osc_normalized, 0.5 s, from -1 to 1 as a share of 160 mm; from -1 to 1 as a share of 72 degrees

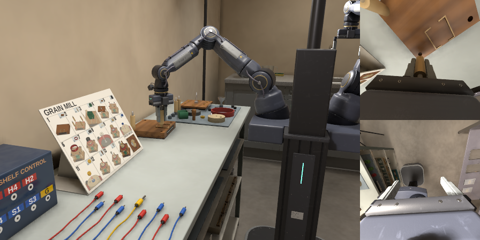R 402 -189 400, 0 0 -100, 0 -100 0, 110. L -130 646 97, 0 0 -100, 81 -59 0, 23. Base. Camera -1403 83 474, 90 33 -27, 35 -94 0

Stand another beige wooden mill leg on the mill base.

[0.000, 0.000, 0.000, 0.000, 0.000, 0.000, -1.00, 0.001, 0.003, -0.138, 0.000, 0.000, 0.000, 0.80, 0.000, 0.000, 0.000]
